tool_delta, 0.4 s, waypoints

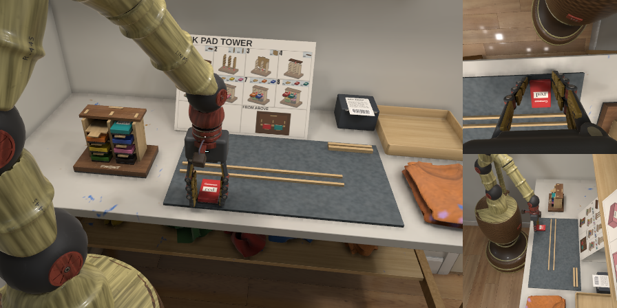R -41 627 705, 0 100 0, -99 0 11, 58. Base. Camera 662, 1 58 82, 100 -3 0

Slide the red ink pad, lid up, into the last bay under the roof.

R500501503500499500481 B500501500
